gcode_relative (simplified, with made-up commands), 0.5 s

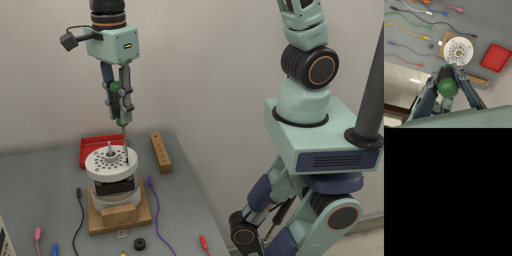R 491 142 297, 0 1 -100, 71 -71 -1, 26. Base. Camera 385 810 642, -6 -86 -51, -100 7 0

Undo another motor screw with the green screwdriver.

G91 G1 X0.2 Y-1.7 Z-0.1 A-0.3 B0.3 C-59.7 S0.0
